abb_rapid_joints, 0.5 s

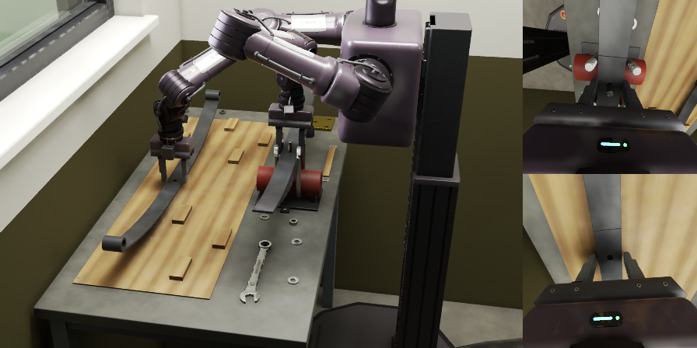R joints 94 -7 -128 48 -62 27 61, 592 -6 29, 0 0 -100, -100 0 0, 50. L joints 115 7 -103 130 -68 14 122, 266 -5 144, 1 2 -100, 100 0 1, 45. Torso joints 692. Base. Camera 17 1663 988, 17 -86 -48, -98 -19 -1
T_ROB_R: MoveAbsJ [94.0,-7.3,-127.7,48.4,-62.0,27.4,61.4], vmax, fine, tool0;
T_ROB_R: g_MoveTo 49.9;
T_ROB_L: MoveAbsJ [115.4,7.4,-103.1,129.6,-67.9,13.5,121.8], vmax, fine, tool0;
T_ROB_L: g_MoveTo 44.9;
Set_torso [691.7];
Set_base [0.0,0.0,0.0];

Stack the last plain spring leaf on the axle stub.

T_ROB_R: MoveAbsJ [93.3,-7.1,-127.6,48.4,-61.4,26.3,62.0], vmax, fine, tool0;
T_ROB_R: g_MoveTo 9.9;
T_ROB_L: MoveAbsJ [115.1,7.4,-103.4,129.3,-67.8,13.2,121.5], vmax, fine, tool0;
T_ROB_L: g_MoveTo 55.9;
